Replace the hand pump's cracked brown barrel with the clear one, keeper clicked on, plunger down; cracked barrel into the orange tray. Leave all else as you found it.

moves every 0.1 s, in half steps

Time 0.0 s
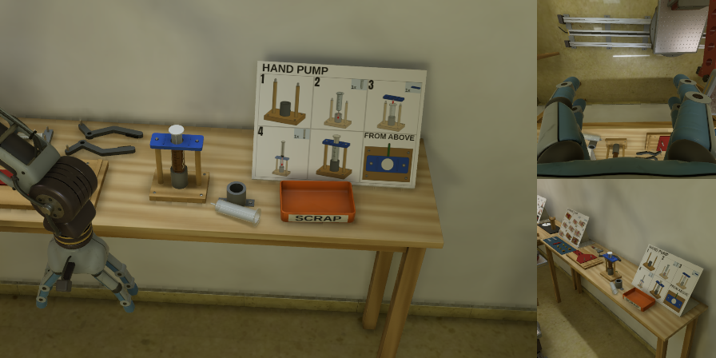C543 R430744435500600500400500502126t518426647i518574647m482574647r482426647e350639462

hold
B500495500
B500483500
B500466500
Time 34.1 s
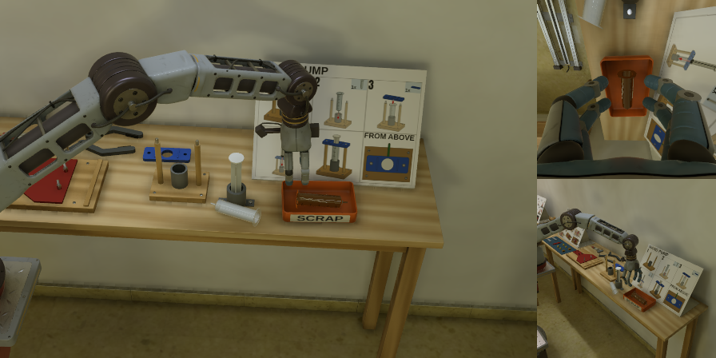C543 R524774555508600500498500600049t518467647i518533647m482533647r482467646e438692514

R485432489500512500500
R488466489501526501500
R489488494501544501500
R491490492503562500500
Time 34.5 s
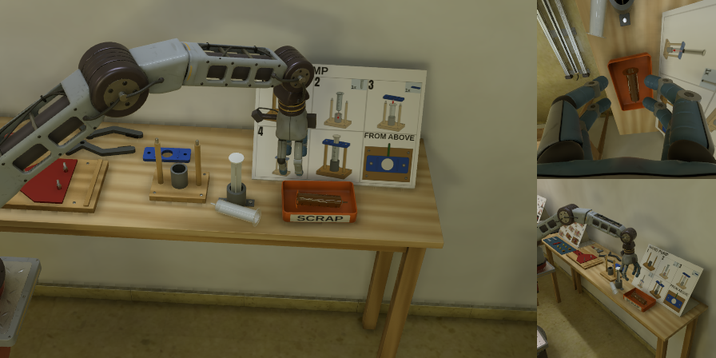C543 R522767553508600499520499598049t518467647i518533647m482533647r482467646e435685512

R488492492503578500500
R488492489503592500500
R485492489503600500500
R485494489504604499500
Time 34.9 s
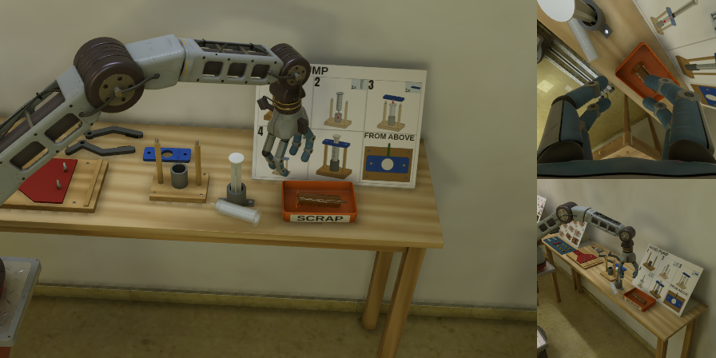C543 R519765551506600497575497566049t518467647i518533647m482533647r482467646e433683511

R484494488504604499500
R482496486504604499500
R478496485504604499500
R478498485504604499500
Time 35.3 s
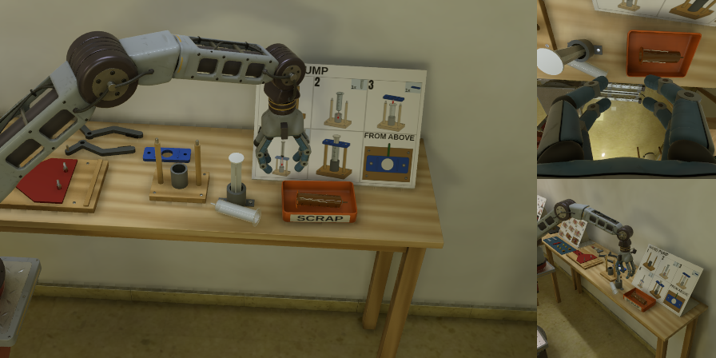C543 R515764548505600495600495499049t518467647i518533647m482533647r482467646e431679510

R480500483506604500500
R480502483506604500500
R480502483504604499500
R482504486504604499500
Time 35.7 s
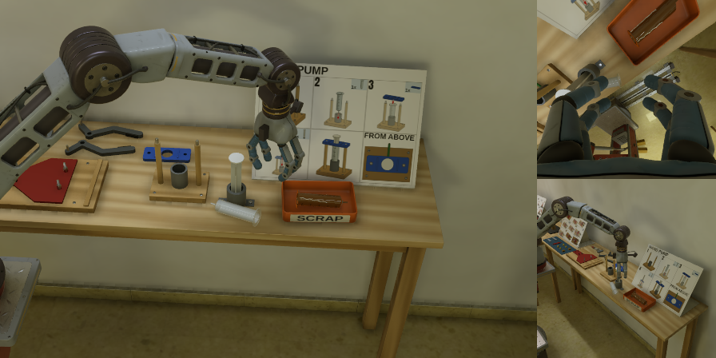C543 R511765545502600496574496433049t518467647i518533647m482533647r482467646e429675508

R485504486504604499500
R484508488504604502500
R484506488504604502500
R485508489504604499500
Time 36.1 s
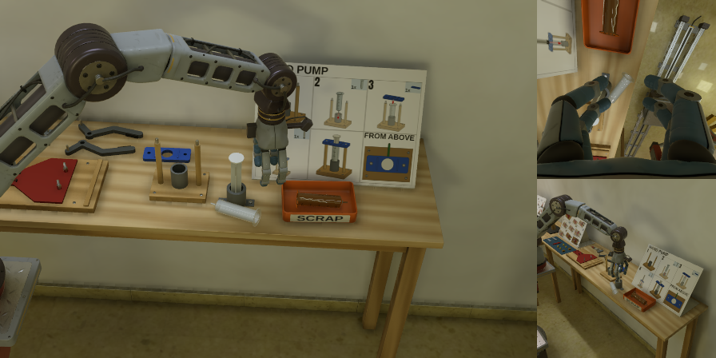C543 R508766542500600498511498401049t518467647i518533647m482533647r482467646e428673506

R488508489504600499500
R488514492503590500500
R482534486503562500500
R477556483500532500500
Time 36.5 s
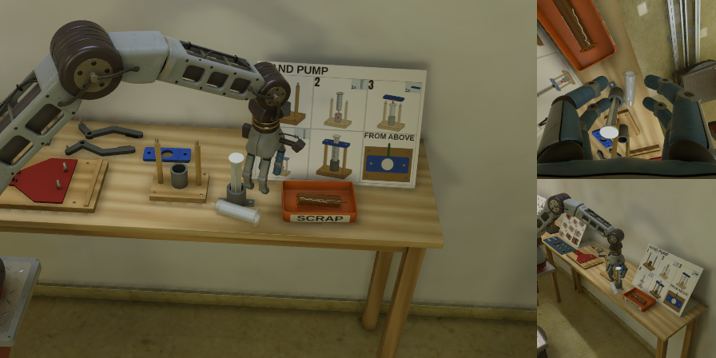C543 R505771540500600500459500409049t518467647i518533647m482533647r482467646e426670504

R481574485
R491580492500502500500
R497566497
R500542500
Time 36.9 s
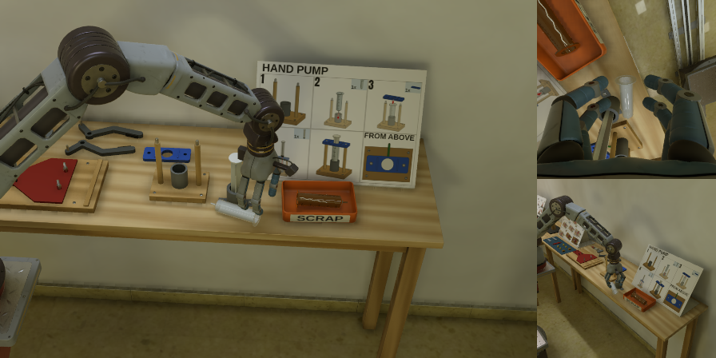C543 R503785539500600500457500410049t518467647i518533647m482533647r482467646e429674505

R500518500
R500508500
hold
hold
hold
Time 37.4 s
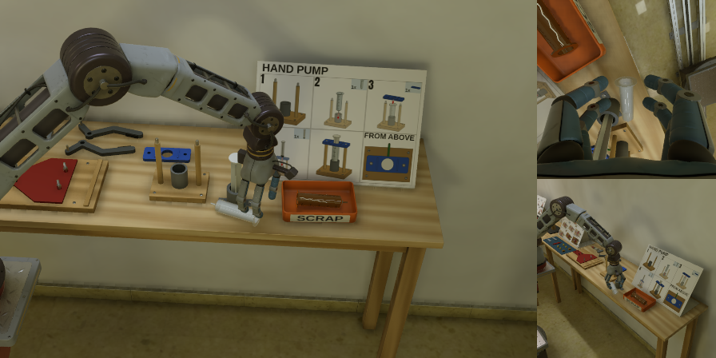C543 R503786539500600500457500410049t518467647i518533647m482533647r482467646e430675505

R500510500t500502500i500498500m500498500r500502500
R500520500t500503499i500496499m500496499r500504499
R499536501t500507498i500491498m500491498r500509498
R499544501t500501500i500499500m500499500r500501500
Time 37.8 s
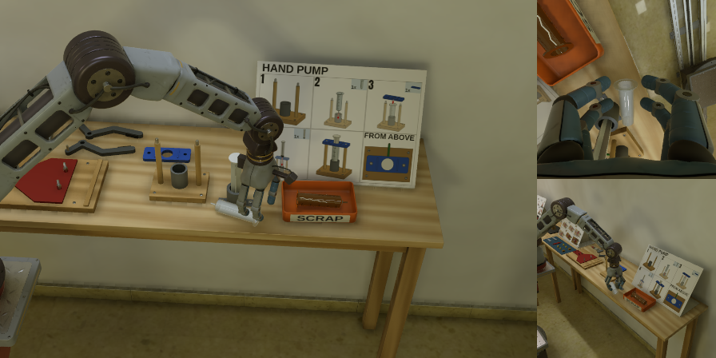C543 R503791539500600500457500410039t518472645i518527645m482527645r482473645e431676506

R501546501i500502501m500502501r500498501
R500538500t500497501
R500530500
R500524500
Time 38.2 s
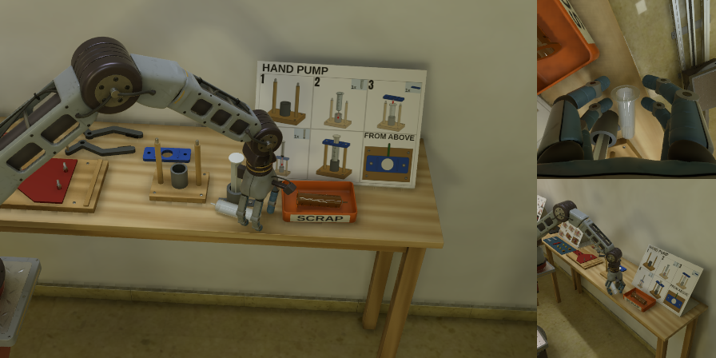C543 R503799539500600500457500410044t518470647i518530647m482530647r482470647e433680507

R500514500
hold
R500500500
Rt500502500i500498500m500498500r500502500
Rt500505500i500495500m500495500r500505500
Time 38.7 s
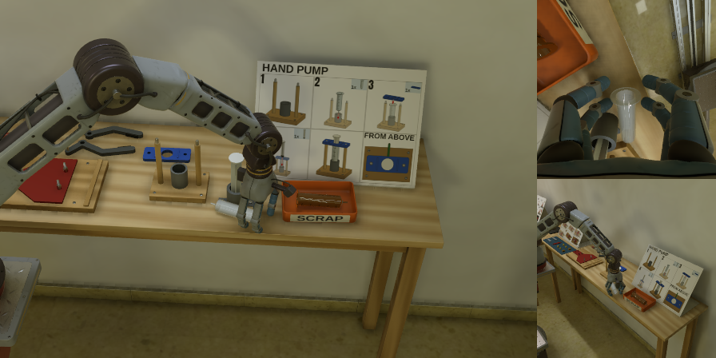C543 R503800539500600500457500410043t518471647i518529647m482529647r482471647e434681507

Rm500495500
Rt500505500i500495500m500495500r500505500
Rt500504500i500495500m500495500r500505500
Rt500503499i500495499m500495499r500505499
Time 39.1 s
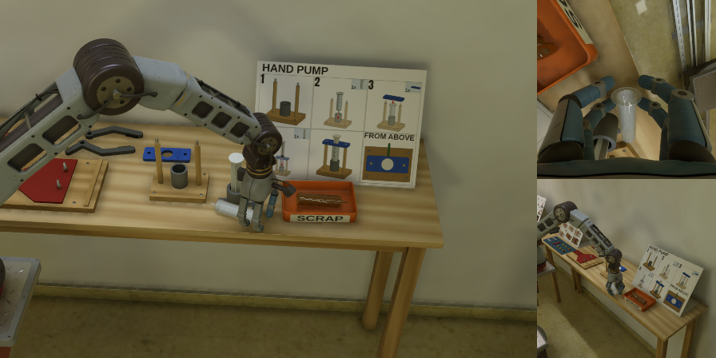C543 R503800539500600500457500410030t518477646i518523646m482523647r482477646e434681507

Rt500501500i500499500m500499500r500501500
Rt500501500i500498500m500498500r500502500
Rt500504499i500494498m500492498r500507498
Rt500508498i500489496m500487496r500513496
Rt500499501i500502501m500499500r500501500
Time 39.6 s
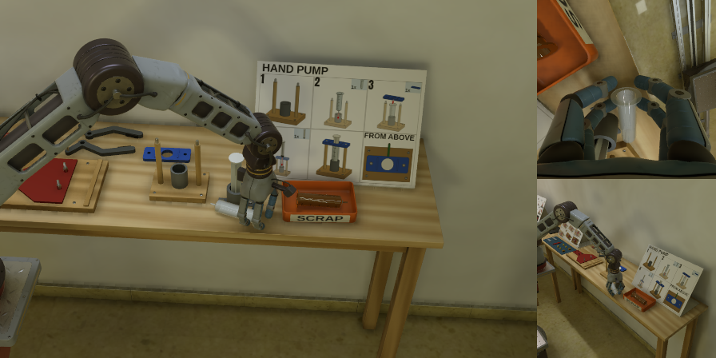C543 R503800539500600500457500410019t518482645i518516644m482522646r482478646e434681507

hold
hold
Rm500499500r500501500
R500496500
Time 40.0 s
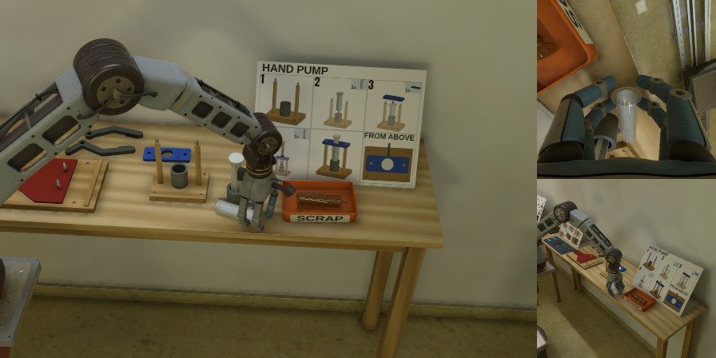C543 R503800539500600500457500410027t518478647i518522647m482523647r482477647e434681507

R500488500
R500480500
R500474500m500498499r500502500
R500470500501500501500
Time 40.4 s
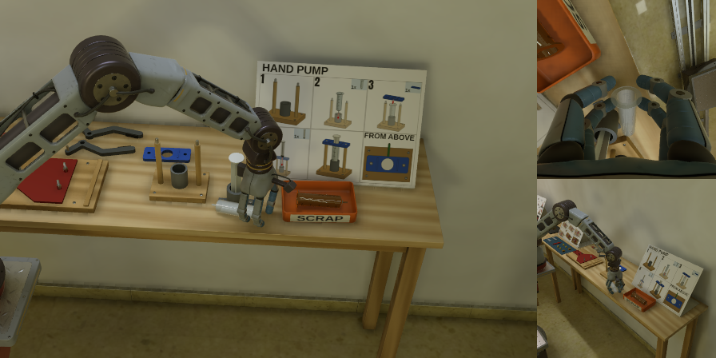C543 R503796539500600500457500410028t518478647i518522647m482523647r482477647e433679507

R501464499503500506500
R501452499504500510500
R501440499508498515500
R503432500509500516500m500498499r500503499
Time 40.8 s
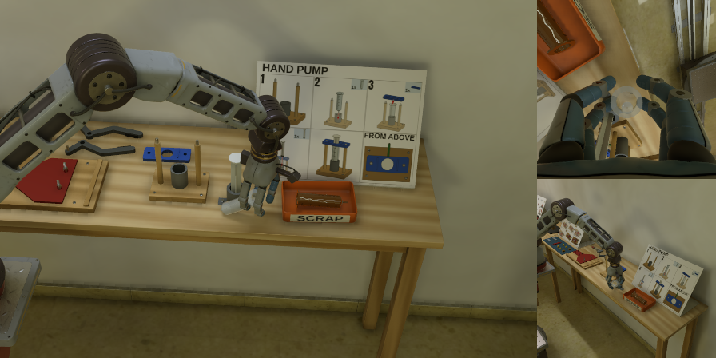C543 R503785539493600504457501410028t518478647i518522647m482522647r482477647e432677504

R504430499508500517500
R501430499505500514500
R501434499504500510500m500497500
R500436500r500503499
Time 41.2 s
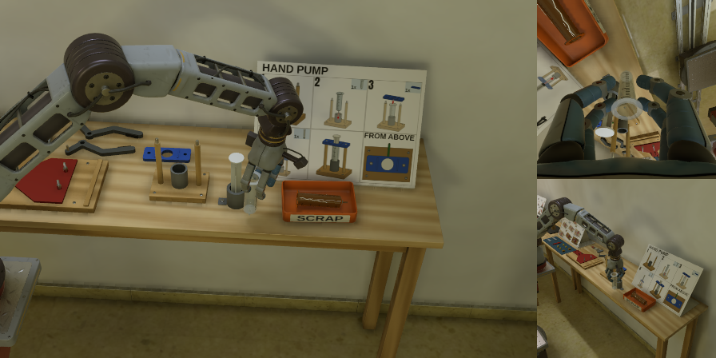C543 R503772539485599508457500410028t518478647i518522647m482522647r482478647e431675502

R500438500
R500444500
R500458500
R500474500
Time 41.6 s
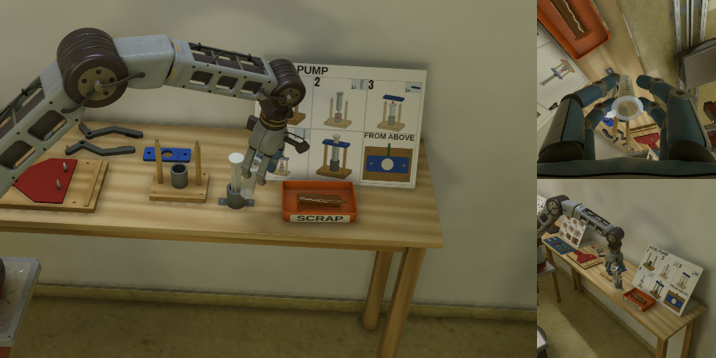C543 R503761539484598508457500410028t518478647i518522647m482522647r482478647e429672501

hold
Rm500496499
hold
hold
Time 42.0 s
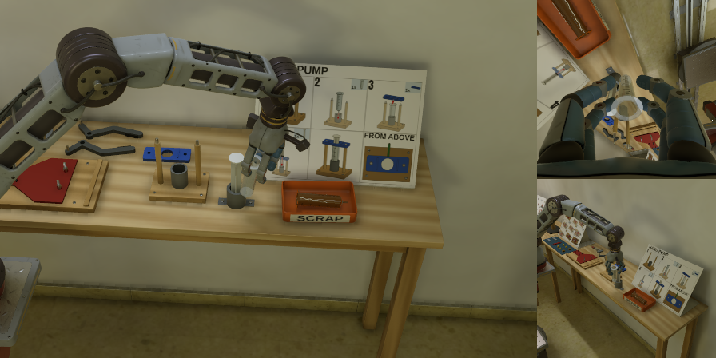C543 R503761539484598508457500410028t518478647i518522647m482522647r482478647e429672501

hold
hold
hold
hold
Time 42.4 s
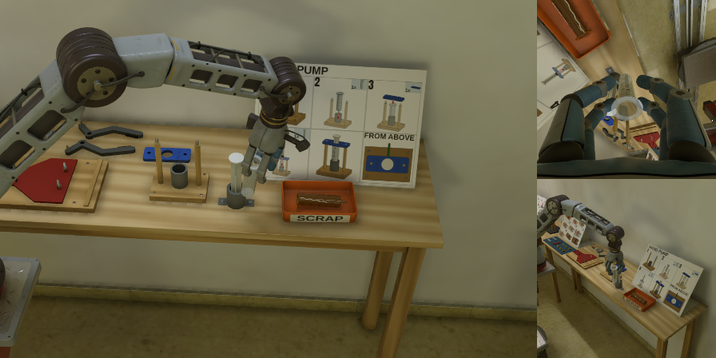C543 R503761539484598508457500410028t518478647i518522647m482522647r482478647e429672501

hold
hold
R499500501500498500500t500501500i500499500
R496498501501490499500t500502499i500497499
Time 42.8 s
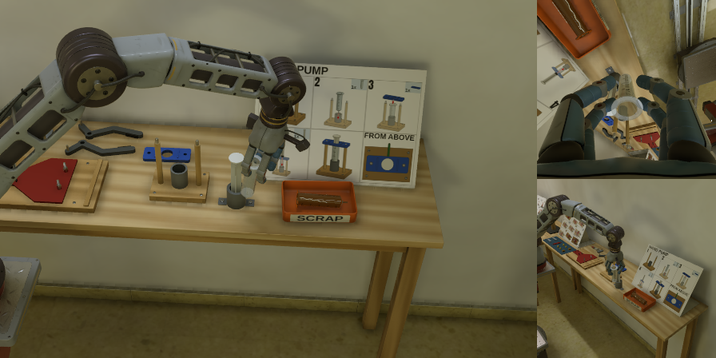C543 R503761539484598507458500409027t518479647i518521647m482522647r482478647e429672501

R490498504503480497500t500505498i500494498m500494498r500506498
R481496506506462497500t500504499
R473496508510444496500
R461492511512424495500i500499500r500505499
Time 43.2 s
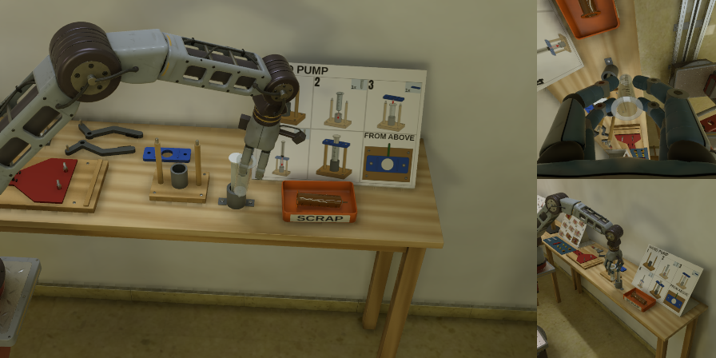C543 R499760540484598508487506401017t518483646i518516645m482522646r482478646e426669501

R453492513516408494500
R448490514516398494500
R448490514516394494500
R448490517516394494500
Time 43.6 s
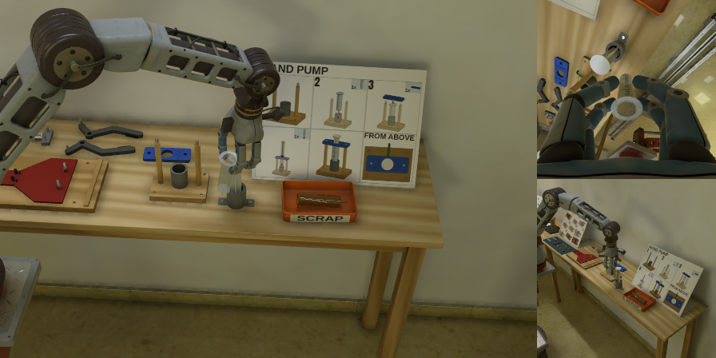C543 R488758543483598507555515418017t518483646i518516645m482521646r482478647e420663501

R448492514517394492500
R448492514517394492500
R447490516516394494500
R447490516516394494500
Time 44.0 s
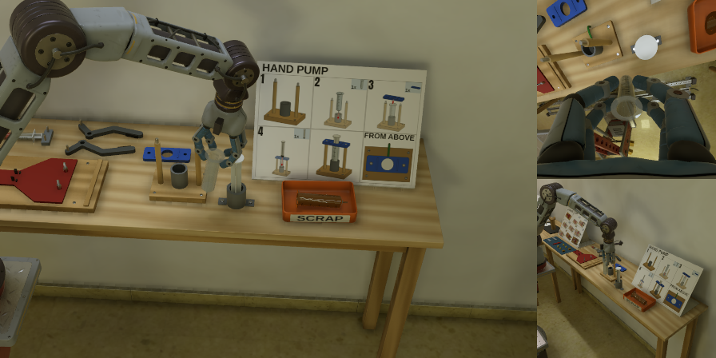C543 R477757546483598506596518478017t518483646i518516645m482521646r482478647e413658501

R447490516516394494500
R448490514517394495500
R447492516517394495500
R448492514517396492500
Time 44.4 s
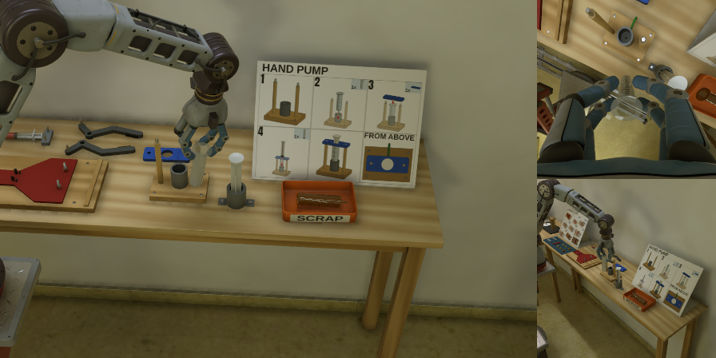C543 R467755549483598506586512550017t518483646i518516645m482521646r482478647e405653501

R448492514517396492500
R451492514516394494500
R457492515516396494500
R467494517514408495500
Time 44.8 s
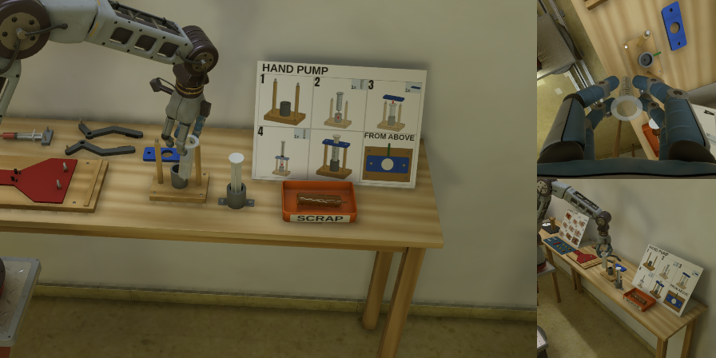C543 R457753552484599505531500595017t518483646i518516645m482521646r482478647e399649501

R475496520512426495500
R479502540506456497500
R480506558503482500500
R488514567
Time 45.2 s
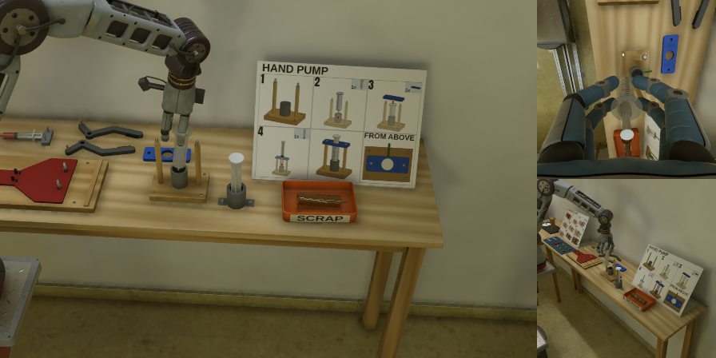C543 R453754560484599505504496600017t518483646i518516645m482521646r482478647e397649504

R495520558
R501528540
R500532521
R501532507
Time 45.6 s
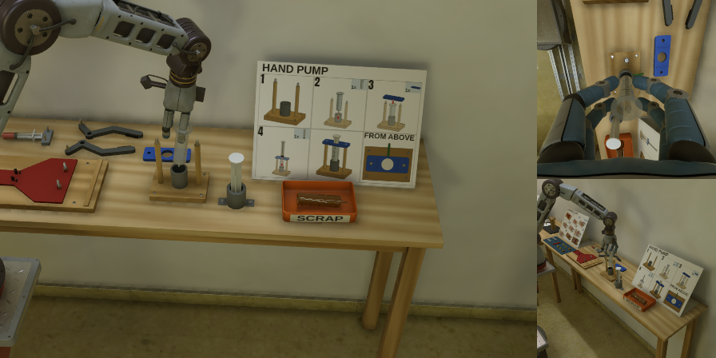C543 R453760568483598505505496600017t518483646i518516645m482521646r482478647e400653510

R501528501
R500516500
R500506500
hold
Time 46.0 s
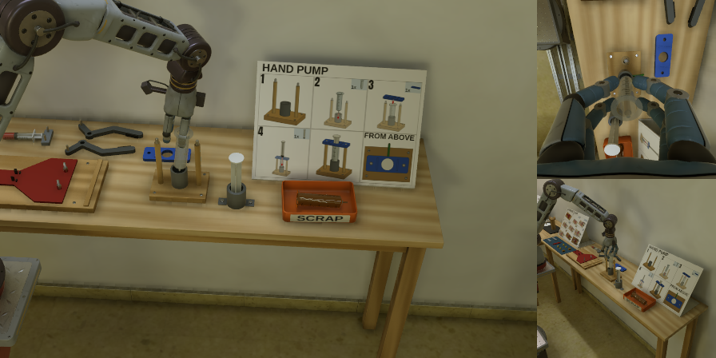C543 R453762568483598505505496600017t518483646i518516645m482521646r482478647e401654511

hold
hold
hold
R499504501499500499500
R494508503496500498500
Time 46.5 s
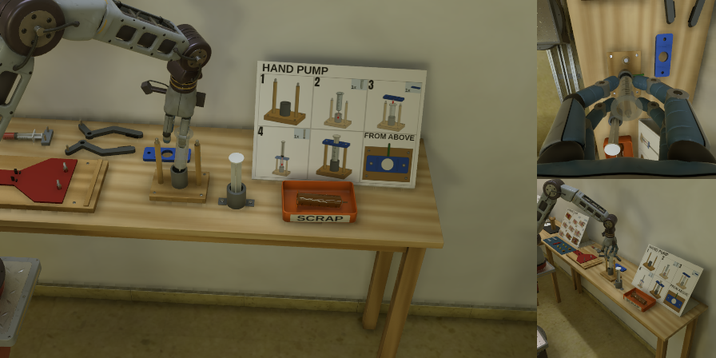C543 R453763568484599505505496600017t518483646i518516645m482521646r482478647e401654511

R493510504496500498500
R493510504496500498500
R497510503
R499510501499498499500
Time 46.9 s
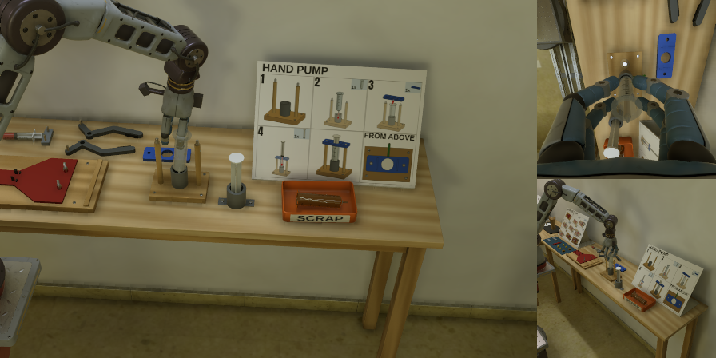C543 R452765568485599502505498600017t518483646i518516645m482521646r482478647e401655513

R500508500
R497508500500500497500
R496508501499500493500
R493506501499500490500
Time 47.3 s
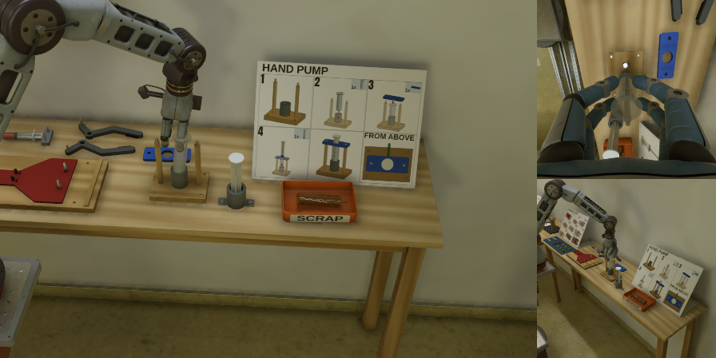C543 R452767568487599502504499600017t518483646i518516645m482521646r482478647e400655513

R490506501501500489500
R489508499501500489500
R490510501499500487500
R490512501499500490500
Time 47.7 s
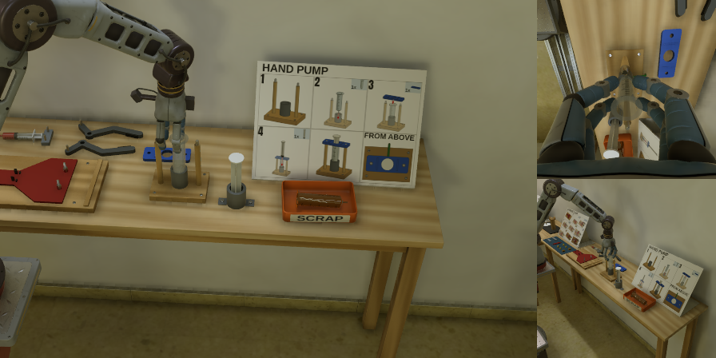C543 R450768568495600502504499600017t518483646i518516645m482521646r482478647e397653513

R494514500499500493500
R497518500
R500520500
R499518499
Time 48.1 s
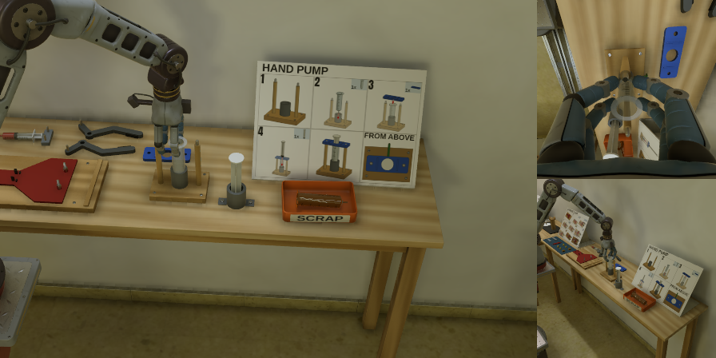C543 R449772568498600501504499600017t518483646i518516645m482521646r482478647e396653514

hold
R499504501
hold
R500502500
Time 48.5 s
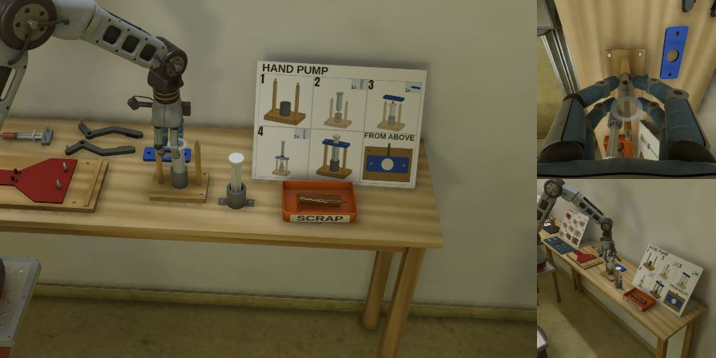C543 R449773568499600501504499600017t518483646i518516645m482521646r482478647e397654514

hold
Rt500498500i500501500m500496499r500504499
Rt500492501i500508501m500503500r500497500
Rt500486501i500516501m500510500r500490500
Rt500486500i500516501m500512500r500488500
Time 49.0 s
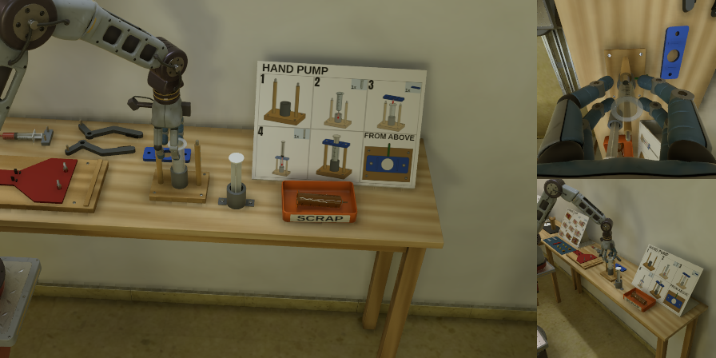C543 R449773568499600501504499600038t518472647i518526646m482527646r482472647e397654514

Rt500491500m500510500
Rt500496500
hold
hold
Ri500501500
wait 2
R500488500t500496500i500504500m500503500r500497500
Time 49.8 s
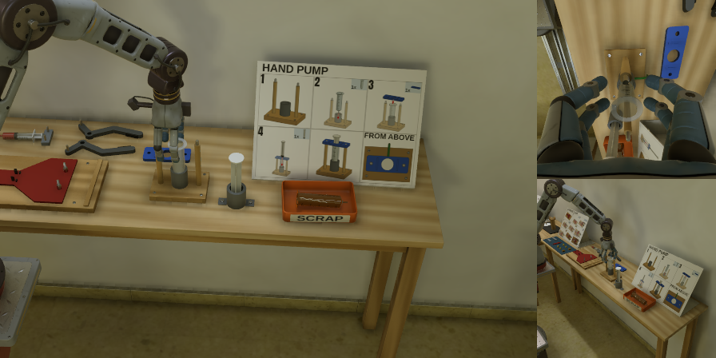C543 R449773568498600501504499600052t518466647i518534646m482534646r482465647e397654514

R500476500m500504500
R500456500r500497500
R498444504
R496440517
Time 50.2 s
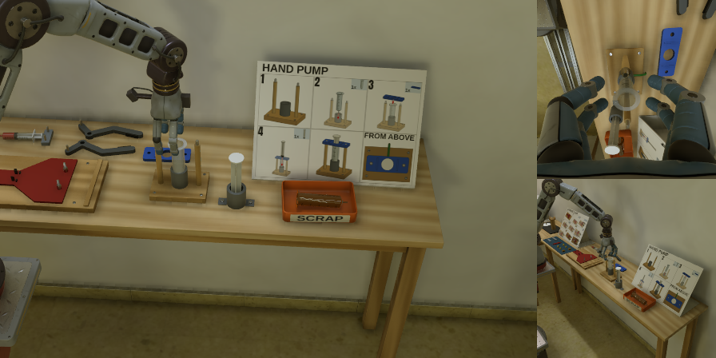C543 R449765568499600501504499600059t518462646i518538646m482538646r482463647e394651511

R494450538
R486470566499500499500
R481492590
R477512604499500499500
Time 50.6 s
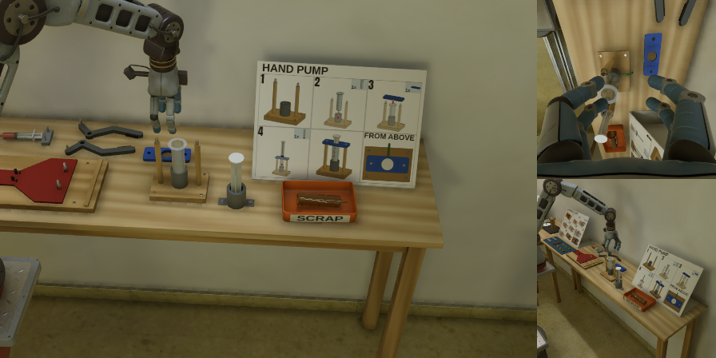C543 R446758580499600501504499600059t518462646i518538646m482538646r482462647e392653516

R478526601499500499500
R481548581
R488566556
R494582529
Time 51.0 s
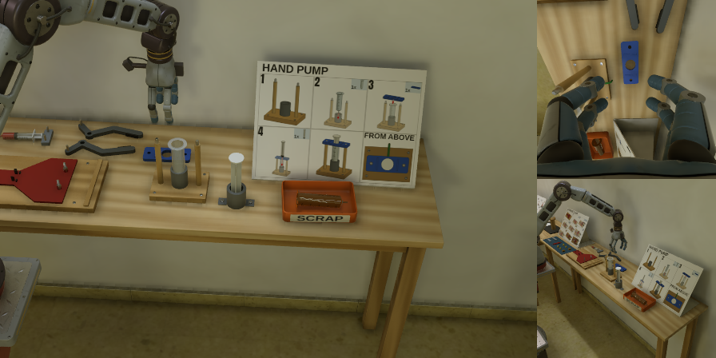C543 R443767597500600499504501600059t518462646i518538646m482538646r482462647e394661528

R498586513
R499586501
R500580500
R499562499
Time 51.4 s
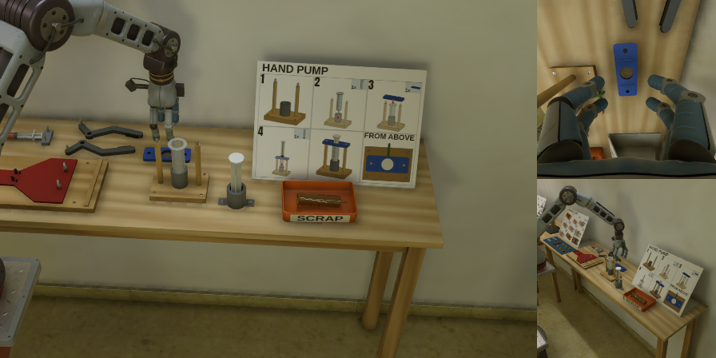C543 R442784599500600500504500600059t518462646i518538646m482538646r482462647e398668535

R500540500
R500516500
R500506500
hold
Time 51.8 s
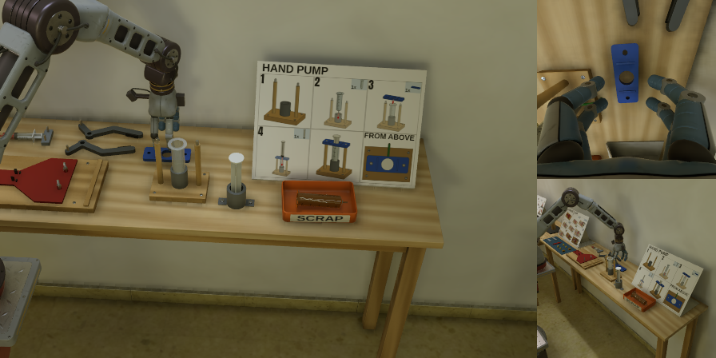C543 R442789599500600500504500600059t518462646i518538646m482538646r482462647e399670536

hold
hold
R500512500t500502500i500497500m500497500r500503500
R500524500500498500500t500507499i500490499m500490499r500510499
R500542500500496500500t500502500i500497500m500497500r500503500
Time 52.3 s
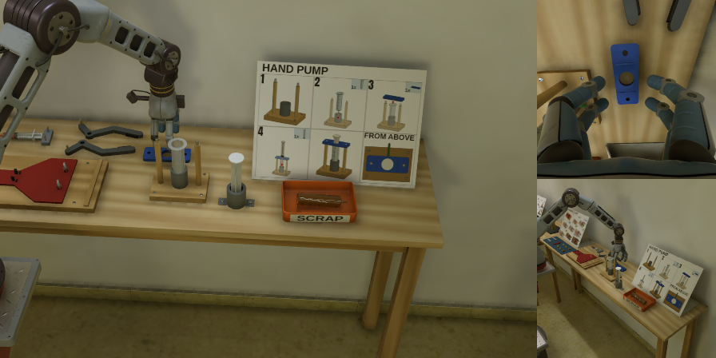C543 R442791599500600500503500600054t518465646i518534646m482535646r482466646e400671537

R500548500500496500500t500499500i500502500m500502500r500498500
R500548500
R500536500500498500500
R500530500
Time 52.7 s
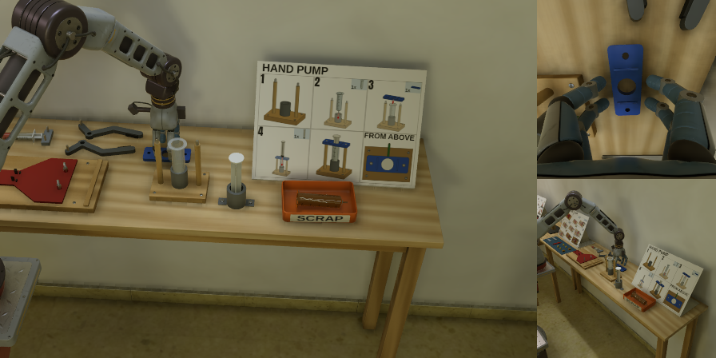C543 R442800599500600500501500600056t518464646i518536646m482536646r482464646e402676540

R500524500
hold
R500504500
hold
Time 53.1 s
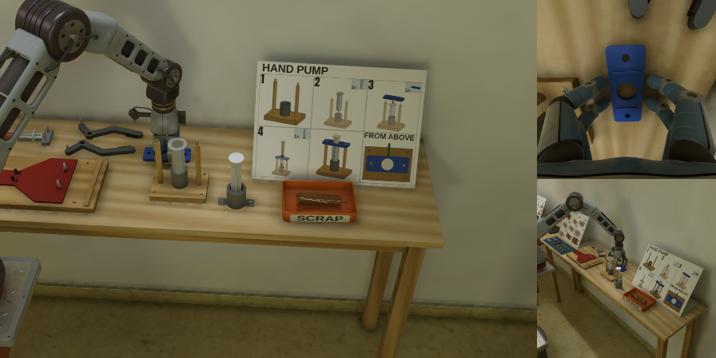C543 R442803599500600500501500600056t518464646i518536646m482536646r482464646e403677541

Rt500501500i500499500m500499500r500502500
Rt500505500i500495500m500495500r500505500
Rt500508500i500492500m500492500r500508500
Rt500503500
Rt500509498i500487497m500487497r500514497
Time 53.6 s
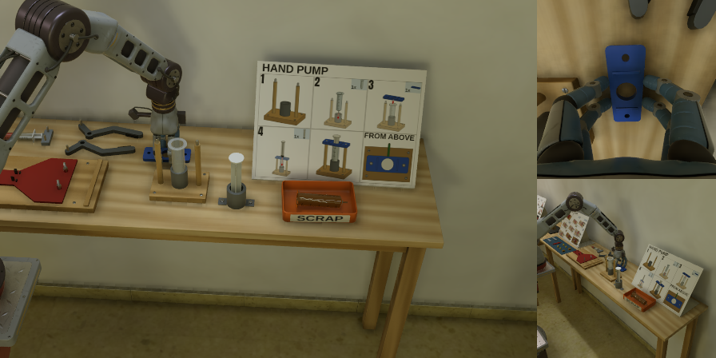C543 R442803599500600500501500600045t518469646i518531646m482531646r482469646e403677541

Rt500522493i500469489m500469490r500531489
Rt500535485i500454477m500454477r500547476
Rt500536484i500452475m500452475r500548474
Rt500535484m500453475
hold
Rr500547475
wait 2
R500490500
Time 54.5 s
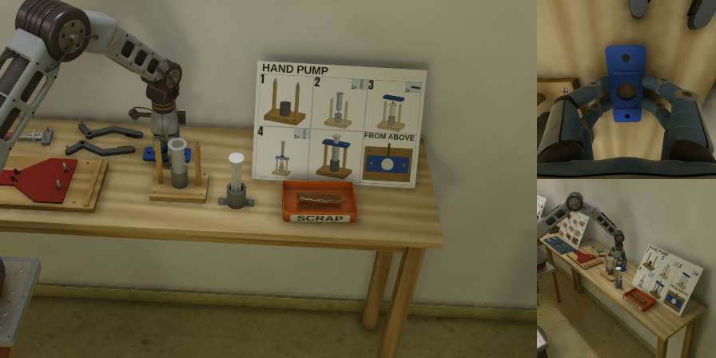C543 R442803599500600500501500600041t518472646i518529646m482529645r482472646e403677541

R500476500
R500460500
R500446500
R500420500
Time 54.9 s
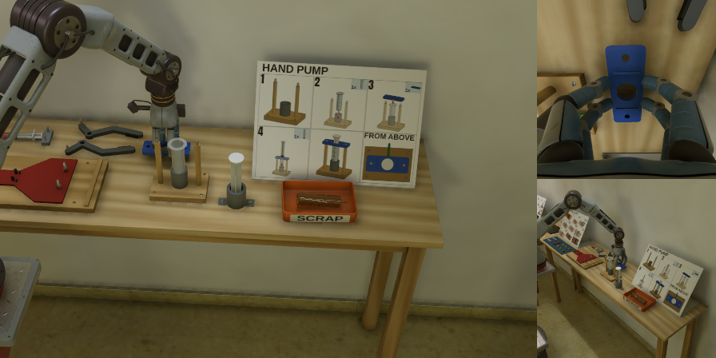C543 R442796599500600500501500600041t518472646i518529646m482529645r482472646e401674539

R500398500
R500382500
R500380500500502500500
R502380493
